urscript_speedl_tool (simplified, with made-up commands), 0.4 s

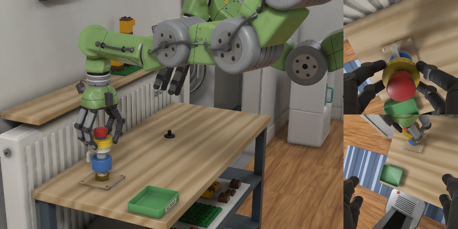R -8 391 1370, -35 91 -24, 10 30 95, 126, tips 18 -74 147, 18 74 147, -18 74 147, -18 -74 147. L -182 535 1382, 0 100 0, 74 0 68, 46, tips 18 31 147, 18 -31 147, -18 -32 146, -18 32 147. Base. Camera 654, 0 32 95, 100 0 0

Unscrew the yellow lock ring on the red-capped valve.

right: speedl(in_tool([0.000, 0.000, 0.000, 0.00, 0.00, 0.00]), a=5)
right: rq_move(0)
right: set_thumb([0.000, 0.000, 0.000])
right: set_index([0.000, 0.000, 0.000])
right: set_middle([0.000, 0.000, 0.000])
right: set_ring([0.000, 0.000, 0.000])
left: speedl(in_tool([0.000, 0.001, -0.001, 0.00, 0.01, -0.16]), a=5)
left: rq_move(207)
left: set_thumb([0.000, -0.096, -0.060])
left: set_index([0.000, 0.131, -0.097])
left: set_middle([0.000, 0.132, -0.095])
left: set_ring([0.000, -0.131, -0.097])
set_base([0.000, 0.000, 0.000])
